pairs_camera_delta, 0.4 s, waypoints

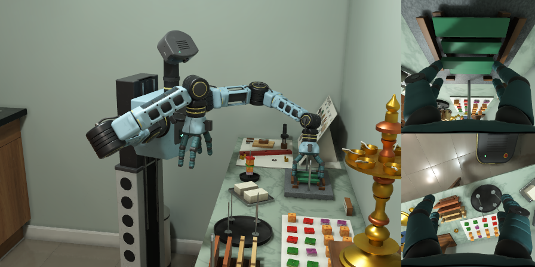R -15 73 1426, 0 96 29, 43 -26 86, 112, tips 19 -66 131, 19 66 131, -19 66 131, -19 -66 131. L 444 168 1897, -6 100 -4, 98 6 -17, 83, tips 19 48 132, 19 -51 132, -19 -57 131, -19 57 131. Base. Camera 776, 0 -96 -29

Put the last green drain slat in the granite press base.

R: position x=+0 y=+0 z=+0 rotation rx=-0.1 ry=+0.0 rz=+0.0 ring ring_x=+0 ring_y=+0 ring_z=+0 | L: position x=+5 y=+2 z=+2 rotation rx=-1.2 ry=+0.0 rz=+0.0 grip=-15 thumb thumb_x=+0 thumb_y=-12 thumb_z=+1 index index_x=+0 index_y=+18 index_z=+0 middle middle_x=+0 middle_y=+0 middle_z=+0 ring ring_x=+0 ring_y=+0 ring_z=+0 | base forward=+0 left=+0 turn_left=+0.0
